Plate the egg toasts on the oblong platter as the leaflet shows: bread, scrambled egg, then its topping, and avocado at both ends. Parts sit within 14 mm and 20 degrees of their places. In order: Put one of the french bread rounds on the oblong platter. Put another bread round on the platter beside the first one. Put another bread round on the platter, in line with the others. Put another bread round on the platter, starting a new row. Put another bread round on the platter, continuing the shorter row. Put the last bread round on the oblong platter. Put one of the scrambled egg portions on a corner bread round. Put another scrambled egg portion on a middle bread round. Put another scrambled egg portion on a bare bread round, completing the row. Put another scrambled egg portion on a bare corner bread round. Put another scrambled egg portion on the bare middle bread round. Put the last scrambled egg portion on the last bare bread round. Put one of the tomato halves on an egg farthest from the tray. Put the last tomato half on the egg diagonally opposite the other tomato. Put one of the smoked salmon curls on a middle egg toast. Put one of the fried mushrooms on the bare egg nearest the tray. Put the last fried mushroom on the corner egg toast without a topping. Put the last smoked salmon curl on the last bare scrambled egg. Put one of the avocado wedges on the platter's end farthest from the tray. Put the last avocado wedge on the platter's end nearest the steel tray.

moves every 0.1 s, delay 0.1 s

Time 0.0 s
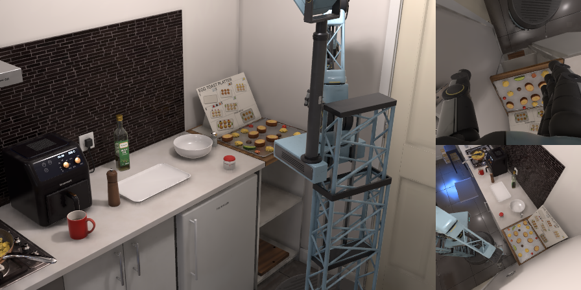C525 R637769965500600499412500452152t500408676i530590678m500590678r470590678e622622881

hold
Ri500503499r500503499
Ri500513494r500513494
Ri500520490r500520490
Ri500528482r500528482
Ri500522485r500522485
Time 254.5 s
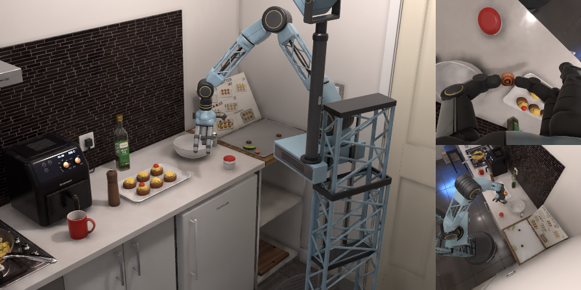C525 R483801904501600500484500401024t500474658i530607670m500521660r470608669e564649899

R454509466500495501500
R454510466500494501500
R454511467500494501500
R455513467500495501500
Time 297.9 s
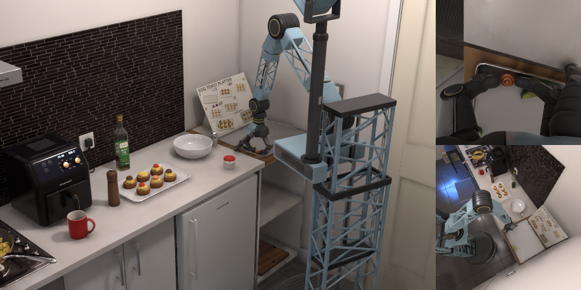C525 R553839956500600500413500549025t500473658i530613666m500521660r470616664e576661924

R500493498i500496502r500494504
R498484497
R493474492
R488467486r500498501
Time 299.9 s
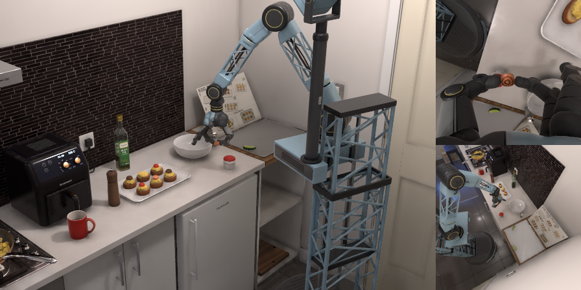C525 R496800898500600500406500534024t500474658i530608669m500522660r470608669e562639874

R446503476500496500500
R445505479500496501500
R445506483500496501500
R445508485500496501500
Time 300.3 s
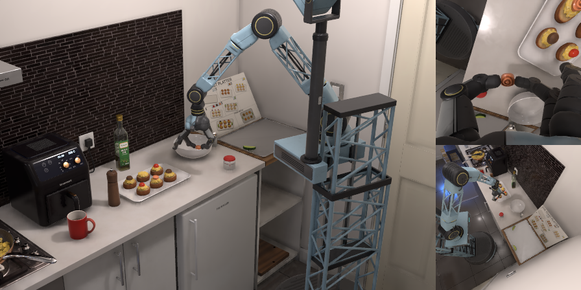C525 R474801888501600500404501528024t500474658i530608669m500522660r470608669e550647871

R444511489500496501500
R444513492500496501500
R444515494500496501500
R444516494500496501500
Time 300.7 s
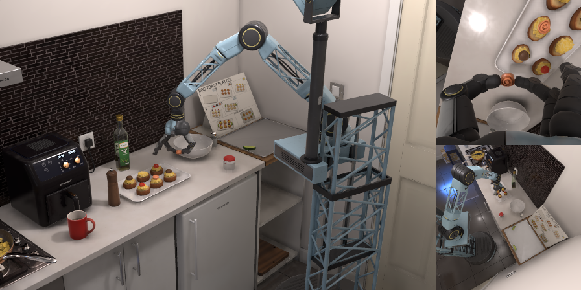C525 R450805883501600500403501523024t500474658i530608669m500522660r470608669e536660870

R445518495500497502500
R446519495500497502500
R450520495
R456521496500498501500
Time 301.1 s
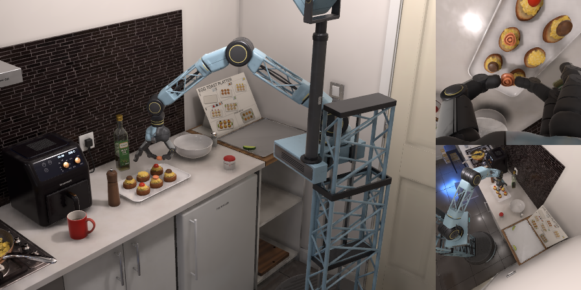C525 R427812880501600500402501518024t500474658i530608669m500522660r470608669e522678869

R465522497
R474521498
R484518498
R492515499
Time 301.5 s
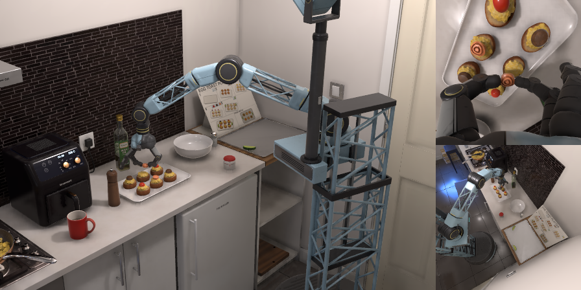C525 R411822879501600499401501516024t500474658i530608669m500522660r470608669e511699868

R498508501
R500503501
hold
hold
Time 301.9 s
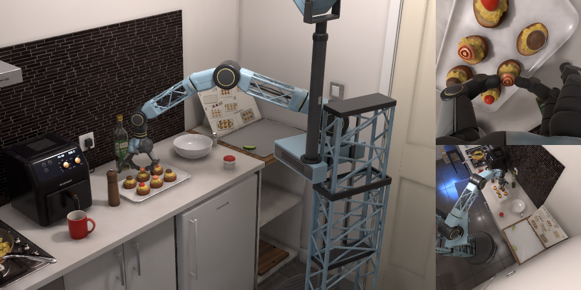C525 R409826878500600500401501516024t500474658i530608669m500522660r470608669e510701868

hold
R501501501
R501503501
R500504501
R500504500
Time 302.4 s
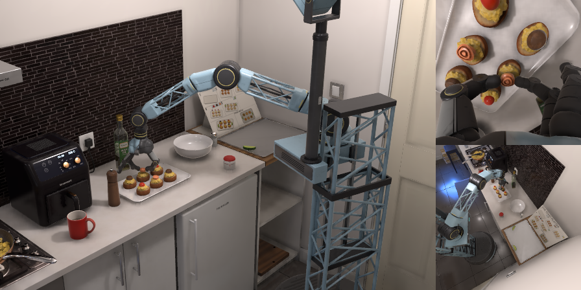C525 R409827879500600500401500516024t500474658i530608669m500522660r470608669e510701868

R500503500
R501503500
R500503501
R500503500
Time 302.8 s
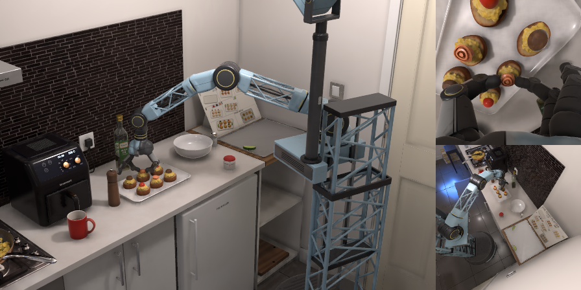C525 R409828879500600500401500516024t500474658i530608669m500522660r470608669e510703868

hold
R501500500
hold
hold
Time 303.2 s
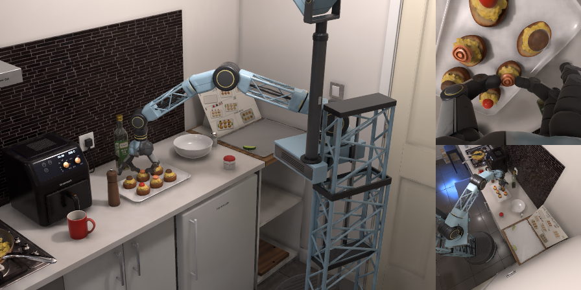C525 R409829879500600500401500516024t500474657i530608669m500522660r470608669e510703868

hold
R500500500500499500500m500498499
Rt500501500m500499500
Rt500499500m500501500
hold
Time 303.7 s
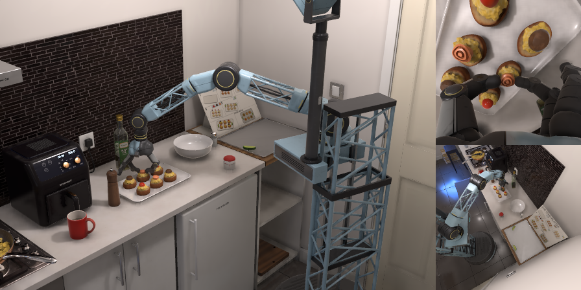C525 R409829879500600500401500515025t500474657i530608669m500522660r470608669e510703868

Rt500498500m500501500
Rm500501500
Rt500496500m500503500
hold
Rt500498500i500503498m500503500r500503498
Rt500501501i500510494m500501500r500510494
R501495500t500499501i500511492m500504500r500512491
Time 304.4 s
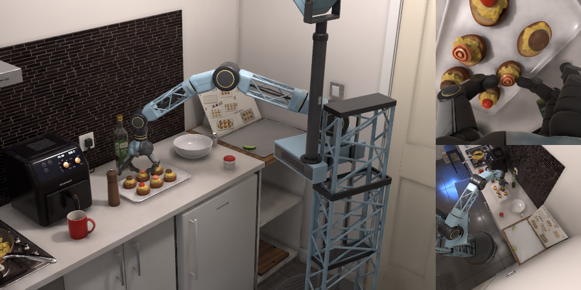C525 R409829879500600500401500515033t500470657i530609668m500526660r470609668e510703868

R501488500i500511492r500511491
R503479502t500498500i500508494r500505496
R506472503i500506495
R511469507
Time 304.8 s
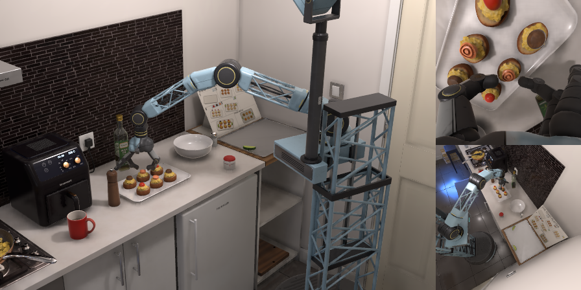C525 R410823879500600500401500515037t500469658i530622659m500529660r470618663e511700868

R516469509r500505496
R519475511i500501499r500504496
R518481511
R516488510
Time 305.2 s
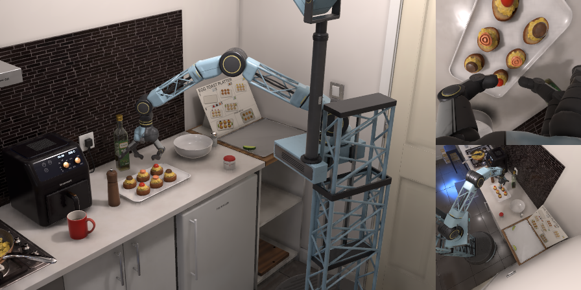C525 R416812883500600500401500515038t500468658i530624657m500530660r470623658e517688870

R513492507
R508496504
hold
hold
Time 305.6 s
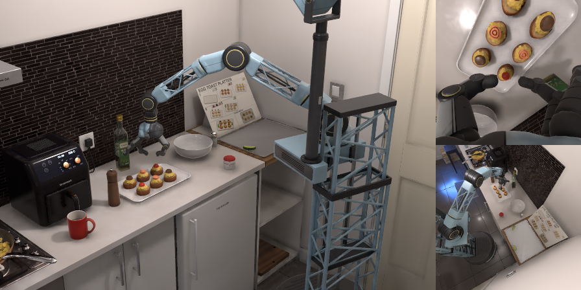C525 R421809885500600500401500515038t500468658i530624657m500530660r470624657e520682872

hold
hold
Rt500496505m500504504
Rt500483514m500519514
Rt500462520m500542519
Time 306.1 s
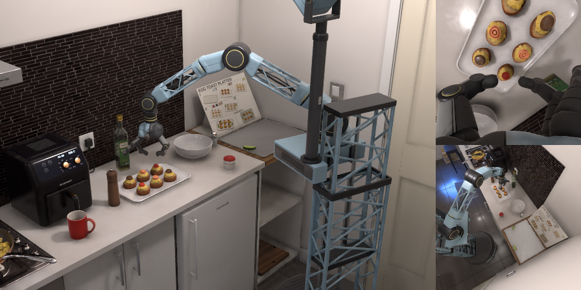C525 R421809885500600500401500515039t500468659i530624657m500530661r470624657e520682872

Rt500447514m500553513
Rt500455506m500537505
Rm500522499
Rt500488497
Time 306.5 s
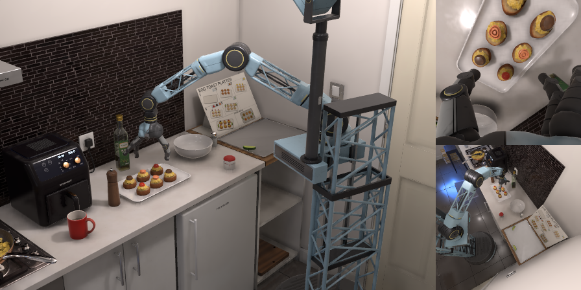C525 R421809885500600500401500515139t500420679i530624657m500582680r470624657e520682872

Rm500505499
Rm500501499
R505498503t500503500m500496500
R512496507t500506500m500492500
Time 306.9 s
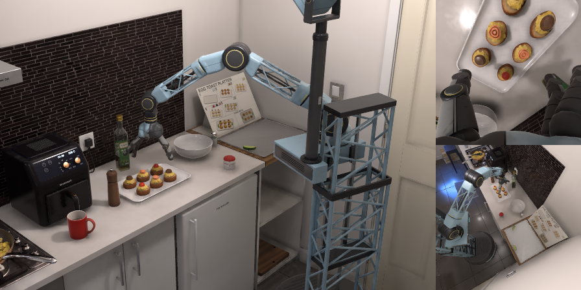C525 R421809885500600500401500515152t500409676i530624657m500590678r470624657e520682872

R522494513t500509500m500490500
R531494518t500511499m500490499
R539495523500499500500t500509499m500490499e521473508
R545495527501498500500t500508499m500490499e524471511
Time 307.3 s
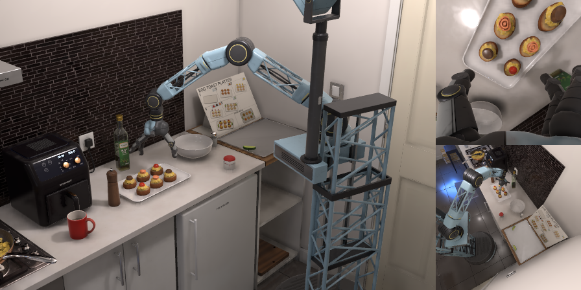C525 R429807890500600500401500515138t500418676i530624657m500579678r470624657e525675875

R549495530501496499500t500506500m500489500e527472515
R550495530500495499500t500506500m500489500e528474517
R551496530500494499500t500507500m500489501
R550496530501492499500t500508499m500488500
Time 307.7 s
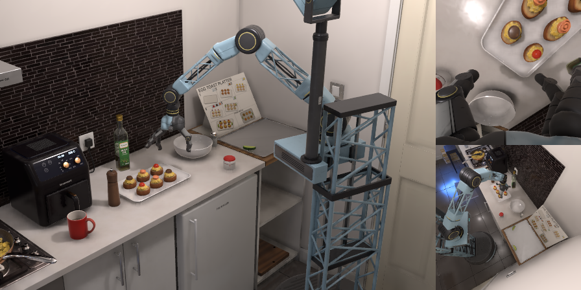C525 R448805902500600501400500510117t500426676i530624657m500566678r470624657e536663880

R551497530501491499500t500508500m500495500
R550498530501491499500t500508500m500495500
R550498530501491499500t500509500m500496500
R550497530501490499500t500509500
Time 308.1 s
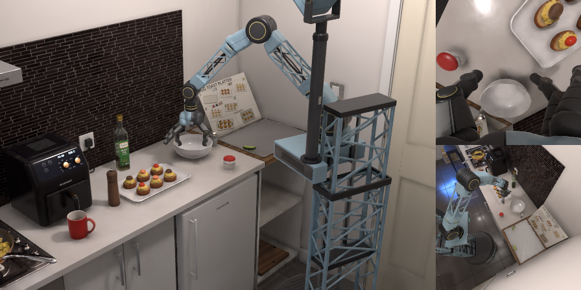C525 R469804914499600502400499498099t500434676i530624657m500557678r470624657e549654887

R551498530501490499500t500498500m500498500
R551499530501491499500t500501500i500497503m500493500r500496503
R551499530501491500500t500499500i500501500m500499500r500501500
R551499530501491500500t500504500
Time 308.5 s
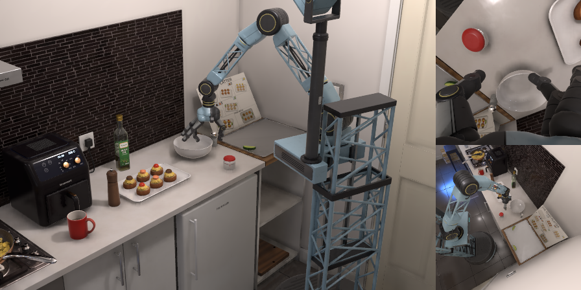C525 R491804926499600503401500483091t500438676i530624657m500553678r470624657e561647893

R551500530501490499500t500506500
R550501530501490499500t500501500m500501500
R550502530501491500500t500503500i500499501m500495500r500496503
R551502530501491500500t500501500i500501499m500501500r500499500
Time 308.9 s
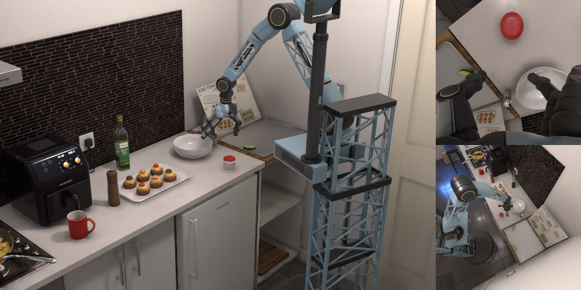C525 R511803939498600505405500469087t500442676i530623658m500552678r470625656e574643900

R551502530501491500500t500501500m500499500
R551503530501491500500t500502500i500502498m500503500
R551505530501491500500t500502500r500501500
R551506530501490500500
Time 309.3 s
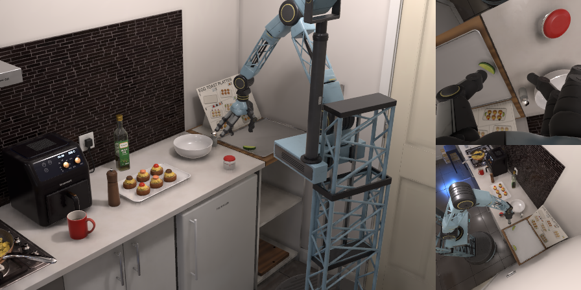C525 R532804951497600506410500456085t500443676i530623659m500551678r470624657e588641907

R550508529501490500500i500503497r500501500
R550509529501491500500
R551510530501491500500
R550511530501491500500r500499500
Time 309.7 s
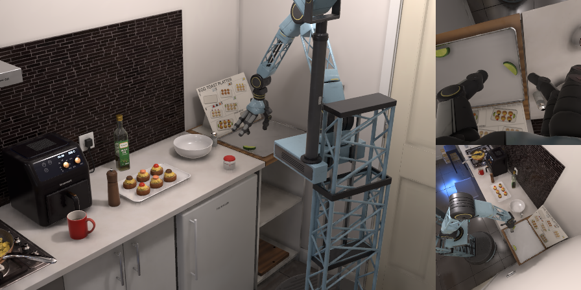C525 R556808965495600506418500442085t500444676i530622659m500553678r470625656e606642917

R550513529501491500500
R549514528501491500500
R549516529501492500500
R549517529501493500500r500501500
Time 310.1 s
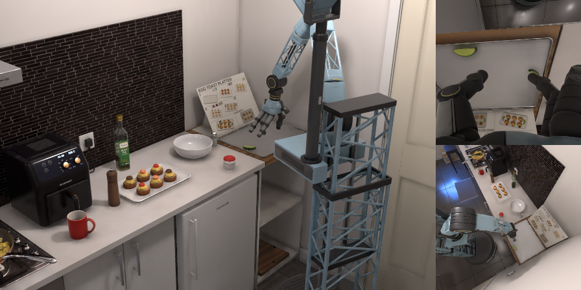C525 R574813976494600506426500433085t500444676i530622659m500553678r470624657e617646923

R545519526501494500500
R541520523501496500500
R534520519500497500500
R527520516
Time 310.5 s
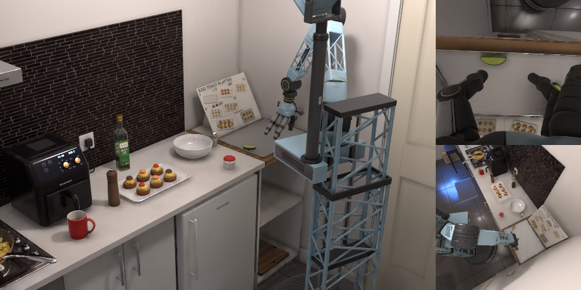C525 R592821987493600506432500426085t500444676i530622659m500553678r470625656e631653932

R518518510
R510515506501500500500
R504509502
R501504500
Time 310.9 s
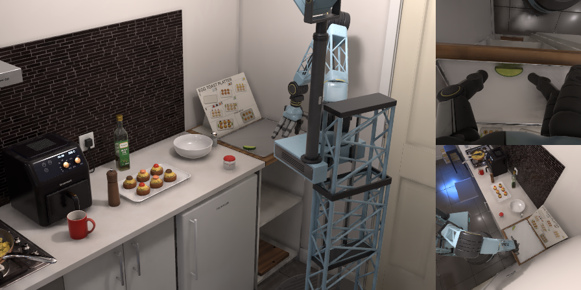C525 R601828992492600506433499425085t500444676i530622659m500553678r470625657e637660937

hold
hold
R500500500
hold
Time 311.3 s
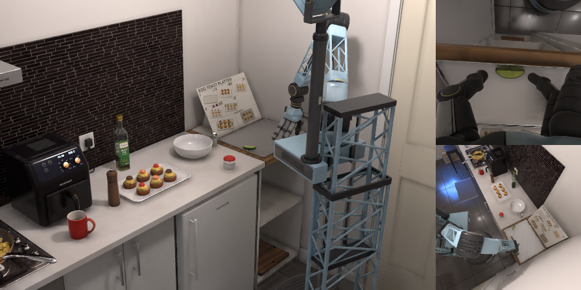C525 R601829992493600507433500425085t500444676i530622659m500553678r470625657e637660938

hold
R498502500
R498504500
R498505499500501500500
R499505499
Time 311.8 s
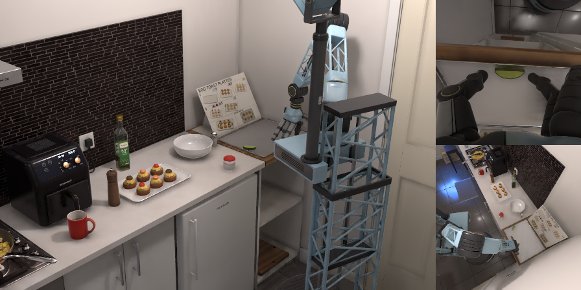C525 R600830992493600507433500425085t500444676i530622659m500553678r470625657e636661939

R500505500
R500506500
R500506500
R500505500
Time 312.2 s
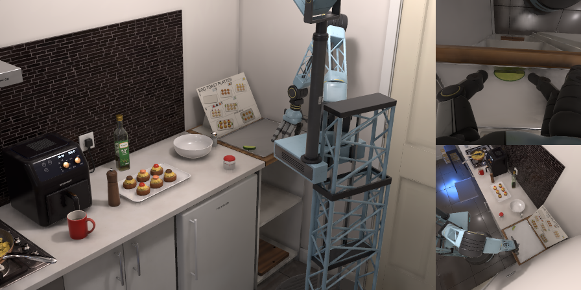C525 R600833992493600507433500426085t500444676i530622659m500553678r470625657e635662940

R500504500
hold
hold
hold
